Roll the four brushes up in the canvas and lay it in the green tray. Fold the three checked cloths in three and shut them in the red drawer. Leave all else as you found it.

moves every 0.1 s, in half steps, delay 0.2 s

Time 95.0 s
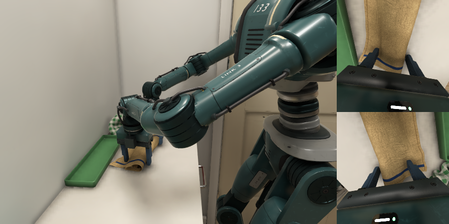C519 R480603460497599487403500525074e532531520 L471603424503599514597500475074e505536351

hold
R500500500500500500497 L500500500500500500497
hold
R500500500500500500497 L500500500500500500497
hold
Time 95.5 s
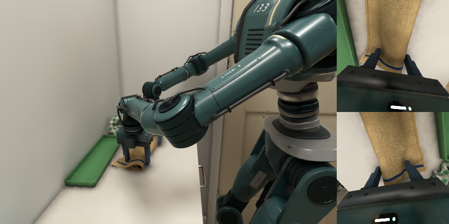C519 R480603460497599487403500525065e532531520 L471603424503599514597500475065e505536351

R500500500500500500497 L500500500500500500497
hold
R500500500500500500497 L500500500500500500497
hold
R500500500500500500497 L500500500500500500497
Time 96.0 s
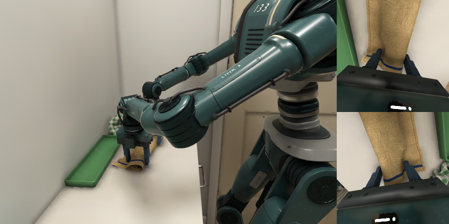C519 R480603460497599487403500525059e532531520 L471603424503599514597500475059e505536351

hold
R500500500500500500497 L500500500500500500497
hold
R500500500500500500497 L500500500500500500497
hold
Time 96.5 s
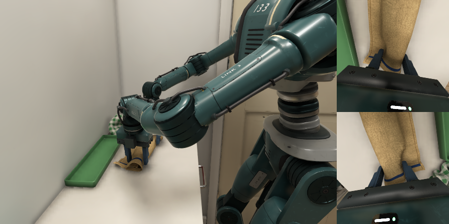C519 R480603460497599487403500525051e532531520 L471602424503599514597501475051e505536351

R500500500500500500497 L500500500500500500497
hold
L500500500500500500497
hold
hold
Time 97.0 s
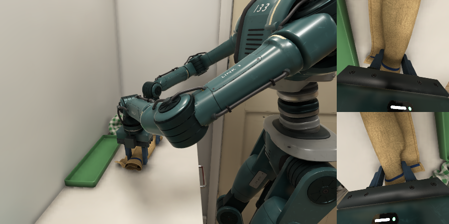C519 R480602459497599487403500525047e532531520 L471602424503599514597501475046e505536351

hold
hold
hold
hold
hold
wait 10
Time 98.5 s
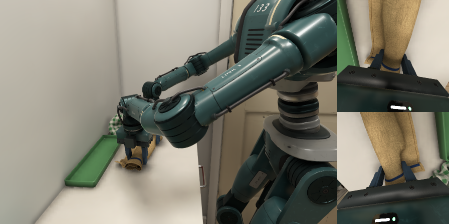C519 R480602459497599487403500525047e532531520 L471602424503599514597501475045e505536351

hold
R500500500500500500497 L500500500500500500497
L500500500
R500500500500500500497 L500500500500500500497
hold
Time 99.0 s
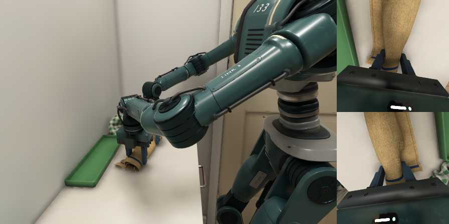C519 R480602460497599487403500525042e532531520 L471602424503599514597501475040e505536351

R500500500500500500497 L500500500500500500497
hold
R500496500500500500497 L500496500500500500497
R500490498 L500488498
R500480496500500500497 L500480496500498500497
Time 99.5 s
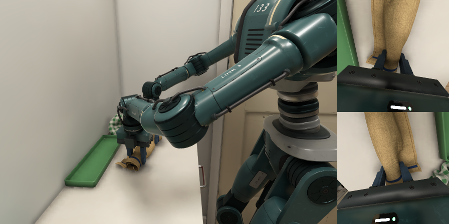C519 R480602460497599487403500525037e532531520 L471602424503599514597501475034e505536351

R498474496500498500500 L501476494
R495472493500498500497 L501474492500498500500
R491476489500496500500 L499476488500496500500
R488480483500494500500 L498482482500494498500
R484486478500492500500 L496486476500492498500
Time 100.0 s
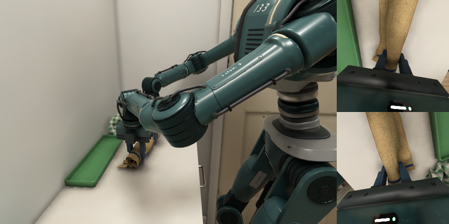C519 R480597458497599487403500524031e531529520 L471597423503599514597501476031e504535348

R480490476500490500500 L495490473500490500500
R478494474500490500500 L493494473498490500500
R476496476500492502500 L489498473500492500500
R474498477500492504500 L486498475500492502500
R474498481502494504500 L484500478500492502500
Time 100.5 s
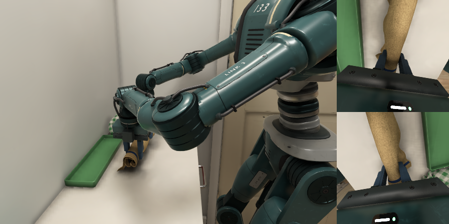C519 R475594453498599486401500515031e526528515 L470594417502599514599500484031e504533342

R473500483502494504500 L484500482500494504500
R477500488500496504500 L485502487500496504500
R485500493500498504500 L489502491500496502500
R490500497500498502500 L494500495
hold
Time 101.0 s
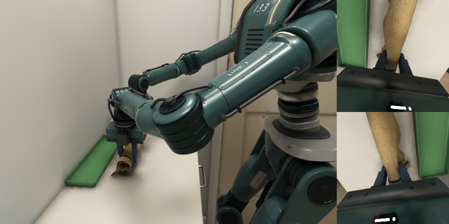C519 R468594447496599486400497509031e522528508 L465594411498599514600503491031e505533339

hold
R494500501500502502500 L494500499500500502500
R488500503499502506500 L488500501502500504500
R482500504501500508500 L482500502501502508500
R476500504501500510500 L476500502501502510500
